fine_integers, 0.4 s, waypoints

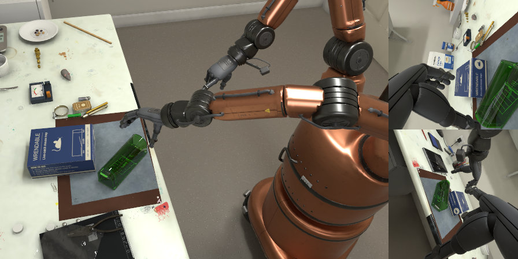R 461 -202 180, 26 -8 -96, 90 39 21, 75, tips 13 -11 103, 22 120 81, 4 34 54, -9 31 49. L 706 -100 164, 45 6 -89, -57 79 -23, 78, tips 13 6 104, 18 -85 106, 4 -84 105, -11 -85 102. Camera 842 565 961, -27 -61 -75, -95 31 9
46114,-20168,18011,15985,23861,1116,7486,1263,-1060,10322,2220,12012,8097,431,3361,5380,-867,3141,4913,70569,-9995,16444,-8909,25242,-1291,7781,1283,587,10416,1758,-8467,10556,381,-8440,10524,-1059,-8479,10210

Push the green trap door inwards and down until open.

done
